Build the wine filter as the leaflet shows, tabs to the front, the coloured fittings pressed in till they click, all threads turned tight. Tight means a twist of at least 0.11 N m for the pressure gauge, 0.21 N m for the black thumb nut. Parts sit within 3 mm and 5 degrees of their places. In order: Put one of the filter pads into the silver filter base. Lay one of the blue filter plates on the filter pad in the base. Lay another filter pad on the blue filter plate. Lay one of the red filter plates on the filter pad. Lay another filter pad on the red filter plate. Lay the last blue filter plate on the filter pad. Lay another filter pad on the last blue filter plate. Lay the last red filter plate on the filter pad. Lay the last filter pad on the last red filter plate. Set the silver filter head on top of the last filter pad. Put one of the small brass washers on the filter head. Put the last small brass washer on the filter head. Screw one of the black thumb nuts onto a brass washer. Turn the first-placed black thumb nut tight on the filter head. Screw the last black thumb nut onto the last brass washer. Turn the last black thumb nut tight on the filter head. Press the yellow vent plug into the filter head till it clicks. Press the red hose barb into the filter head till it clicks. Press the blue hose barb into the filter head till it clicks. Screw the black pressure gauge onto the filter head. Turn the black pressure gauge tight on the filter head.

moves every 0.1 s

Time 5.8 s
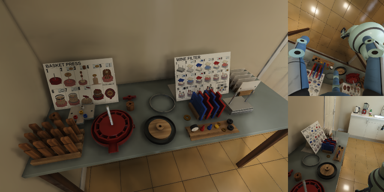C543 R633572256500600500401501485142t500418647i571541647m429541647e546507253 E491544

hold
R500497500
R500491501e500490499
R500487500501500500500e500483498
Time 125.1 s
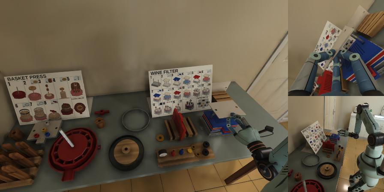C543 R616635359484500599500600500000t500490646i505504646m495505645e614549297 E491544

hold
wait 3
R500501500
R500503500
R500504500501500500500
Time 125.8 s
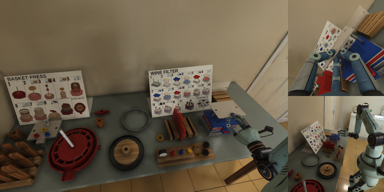C543 R616636359484500599500600500000t500490646i505504646m495505645e614550297 E491544

R500505500
R500506500501500501500
R500506500501500501500
R500506500501500500500
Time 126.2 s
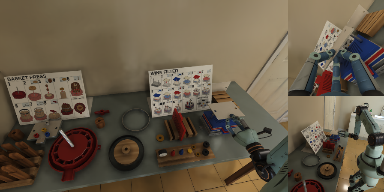C543 R616638359484498599499600502000t500490646i505504646m495505645e616553298 E491544

R500505500
R500505500
R500505500
R500505500
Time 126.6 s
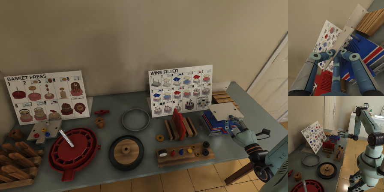C543 R616641359484498599500600502000t500490646i505504646m495505645e617555299 E491544

R500506500
R500506500
R500505500
R500505500
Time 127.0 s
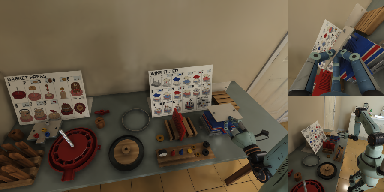C543 R616643359484498599500600502000t500490646i505504646m495505645e618558300 E491544

R500506500
R500506500
R500506500
R500505500
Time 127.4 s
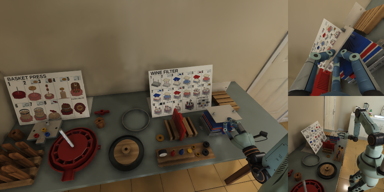C543 R616646359484498599500600502000t500490646i505504646m495505645e619560300 E491544

R500505500
hold
hold
R500500500
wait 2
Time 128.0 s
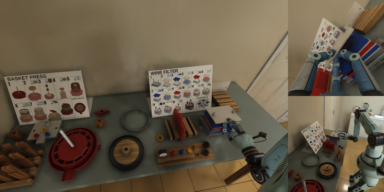C543 R616647359484498599500600502000t500490646i505504646m495505645e619561301 E491544

R500500500498500500500
R500500500496500500500
R500501500492499499500
R500501500490499498500
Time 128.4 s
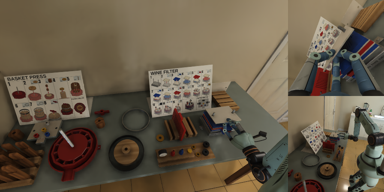C543 R616647359484504599500600496000t500490646i505504646m495505645e618558300 E491544

R500500500490500498500
R500500500492500499500
hold
hold
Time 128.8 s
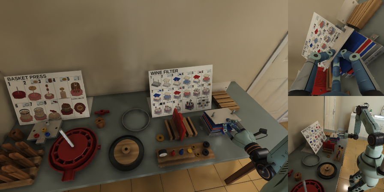C543 R616648359484515597502599485000t500490646i505504646m495505645e615552298 E491544

hold
R500500500t500520487i477485481
Rt500514491i484489487m516490488
Rt500502497i498498496m502498497
Rt500493500i509504500m492503501
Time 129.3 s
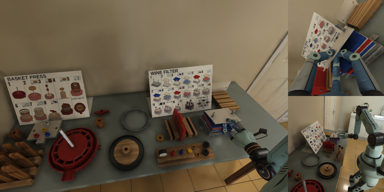C543 R616648359483515597502599485001t500489646i506505645m494505645e615552298 E491544

Rt500493501i509504501m491504502
Rt500493501
Rt500497500m495502501
hold
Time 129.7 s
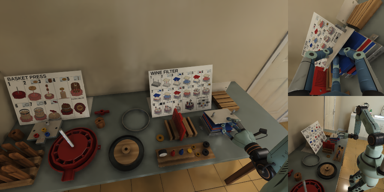C543 R616648359483515597502599485018t500482647i514508646m486508646e615552298 E491544

Rt500501500
hold
hold
R500500497
R501499494
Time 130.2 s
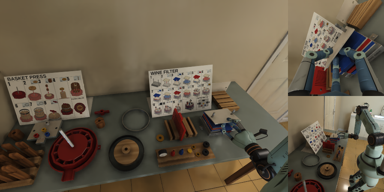C543 R616648358484515597502599485019t500482647i514509646m485509646e615552298 E491544

R502498489
R502498484t500494500i506503500m495503500
R503494481t500493500m494503500
R503490480m495503500
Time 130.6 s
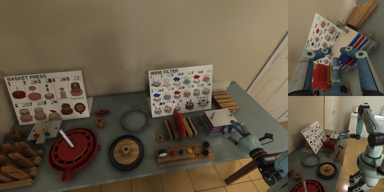C543 R618646351484515598502599485029t500477647i519511646m481511646e617550293 E491544

R500488483499498498500i503502500
R496488489497495496500
R491488496494491493500
R485489501492488491500
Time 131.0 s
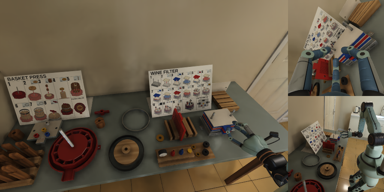C543 R615641347476523594511597479033t500476647i521512646m479512646e615542288 E491544

R479489505490484488500
R474488507487480486500
R472488509486478485500
R471489510486478484500
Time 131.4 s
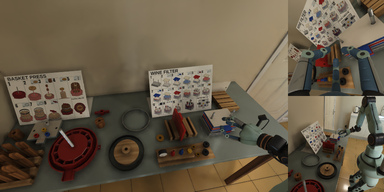C543 R603636350458546578539587470033t500476647i521512646m479512646e600529286 E491544

R469490512486478484500
R468490512486479484500
R467490512486479484500
R466490512486479483500
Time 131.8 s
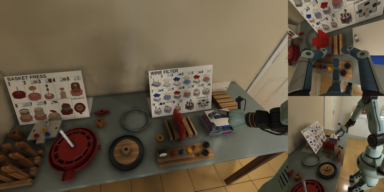C543 R589633354452572550568567470033t500476647i521512646m479512646e583520285 E491544

R465491512487479482500
R464491513488479481500
R463491513489480481500
R462491512489480480500
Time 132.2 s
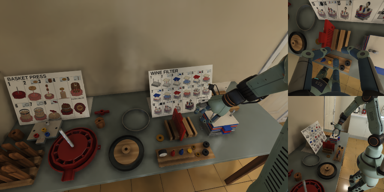C543 R573629359464591522591539486033t500476647i521512646m479512646e568516285 E491544

R462493511490481479500
R463493511491482479500
R468493510492484481500
R473495509494486484500
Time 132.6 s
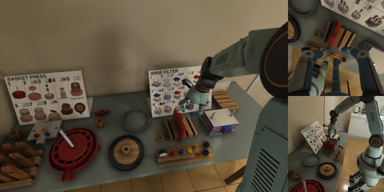C543 R558626364490599504599510508033t500476647i521512646m479512646e558516288 E491544

R480497506496490488500
R486498503497493492500
R493499501498496496500
hold
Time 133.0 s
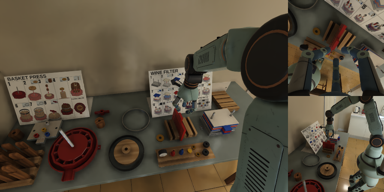C543 R553626365500600499599500517033t500476647i521512646m479512646e553518290 E491544

hold
hold
hold
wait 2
R500504500
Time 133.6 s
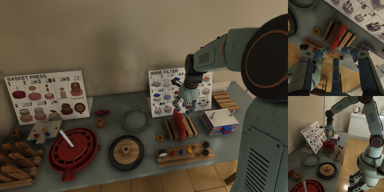C543 R553626365500600500599500517033t500476647i521512646m479512646e553518290 E491544

R500508500
R500515500501500499500
R500519500
R500518499
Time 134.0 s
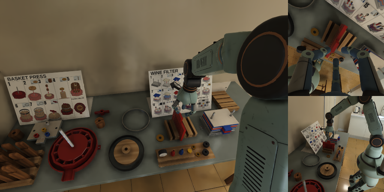C543 R553631365501600500599499517033t500476647i521512646m479512646e553519293 E491544

R500515500
R500513500
R500513500
R500511500
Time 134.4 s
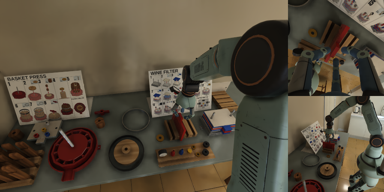C543 R553638365501600500599499517033t500476647i521512646m479512646e553521296 E491544

R500509500
R500506500
hold
hold
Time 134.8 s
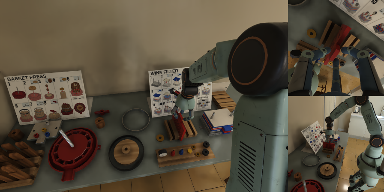C543 R553640365501600500599499517033t500476647i521512646m479512646e553522297 E491544

Rt500506500i496497500m505497500
Rt500505499i497498499m503498499
Rt500513495i485491493m516491493
Rt500504500i496498500m504498500
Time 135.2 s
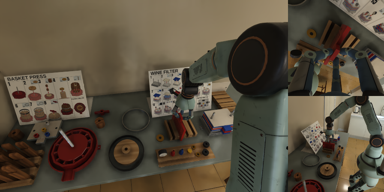C543 R553640365501600500599499517016t500483645i513508644m487508644e553522297 E491544

Rt500499502m498501502
Rt500496502i501500503m494503503
Ri499498501m495502501
Rt500503499i498498499m502498499
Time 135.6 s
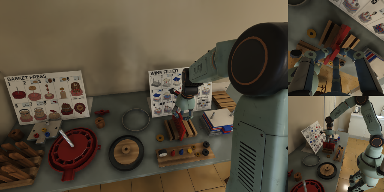C543 R553640365501600500599499517022t500480647i514508646m482510647e553522297 E491544

Rt500517493i484490490m519489490
Rt500505499i498499500m504498500
Rt500498501i503501502m501499502
Rt500508497i495494497m503495498
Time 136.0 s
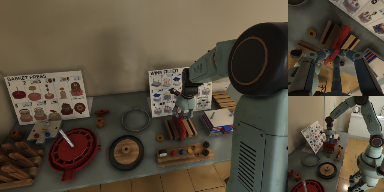C543 R553640365501600500599499517014t500482647i511508646m489508646e553522297 E491544

Rt500520489i480486485m519486486
Rt500530480i469480471m530481472
Rt500528482i474482476m525483477
Rt500528483i477482479m523483479
Rt500529482i476480478m524481478
Rt500529481i476480476m524481477
hold
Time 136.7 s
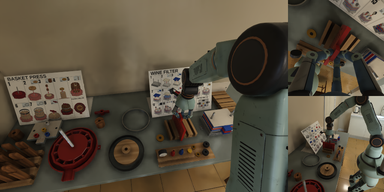C543 R553640365501600500599499517005t500485646i505507643m494507643e553522297 E491544

R500499500t500528483i477480478m523481478
R500496500
R500493500
R500488499t500527483i479480479m522481479
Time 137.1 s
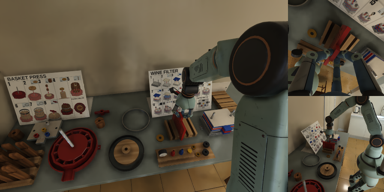C543 R553638365501600500599499517005t500485646i505507643m494507643e553522296 E491544

R500482499
R500476500i480480480m521481480
R501473500
R502472500500501501500
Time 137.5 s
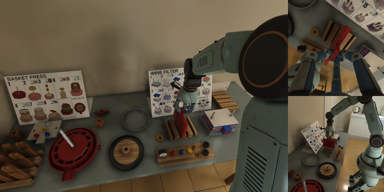C543 R553628365501600501599499517005t500485646i505506643m494506643e553518291 E491544

R504474499500503503500
R508483498499506506500i481479481m520481481
R513493498499509510500
R521499497499513515500
